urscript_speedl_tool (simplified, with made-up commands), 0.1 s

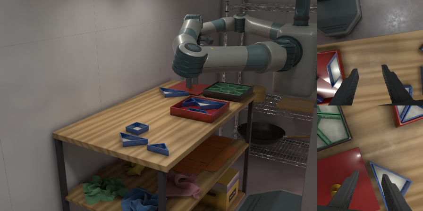R 162 520 2035, 0 100 -1, -86 0 -51, 52. L 141 409 1483, 0 100 0, -53 0 -85, 53. Base. Camera 637, 0 33 95, 100 1 0

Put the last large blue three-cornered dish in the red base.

right: speedl(in_tool([-0.068, 0.074, 0.034, 0.05, 0.00, -0.68]), a=5)
right: rq_move(151)
left: speedl(in_tool([0.000, 0.000, 0.000, 0.00, 0.00, 0.00]), a=5)
left: rq_move(150)
set_base([0.000, 0.000, 0.00])
